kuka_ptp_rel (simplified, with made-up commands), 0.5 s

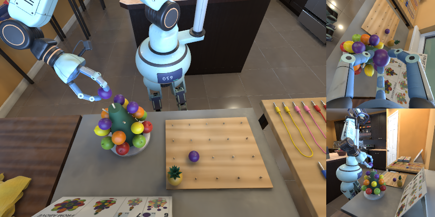R joints 64 27 101 45 83 -77, 307 -299 1054, 39 61 -69, 92 -25 30, 37, tips 0 -25 146, 24 13 146, -23 13 146. Torso joints 278. Base. Camera 721 -166 1426, -60 10 -80, 25 97 -7

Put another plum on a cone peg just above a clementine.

PTP_REL {A1 4.90, A2 18.32, A3 -14.02, A4 3.04, A5 11.37, A6 -2.76}
GRIP(21.9)
